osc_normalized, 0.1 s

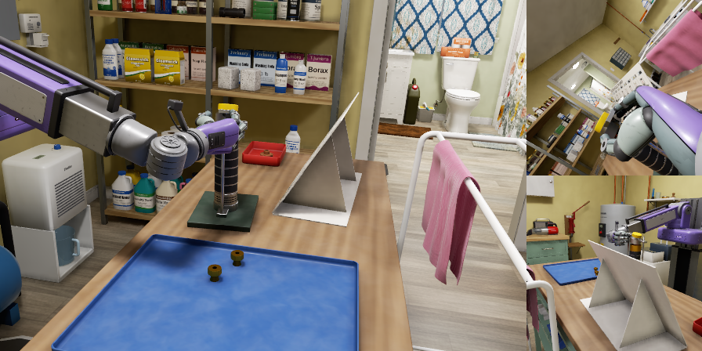R 623 159 266, -34 93 10, 94 34 0, 43, tips 17 20 120, 21 76 124, 4 80 123, -13 80 119, -28 88 105. Base. Camera 908 -838 503, -17 92 -34, 98 19 5

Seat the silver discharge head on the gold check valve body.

[-0.003, 0.000, 0.001, 0.000, 0.000, 0.000, 0.05, 0.000, 0.000, 0.000, -0.001, 0.041, 0.000, 0.000, 0.000, 0.000, 0.000, 0.000, 0.000, 0.000, 0.000, 0.000, 0.000, 0.000, 0.000]
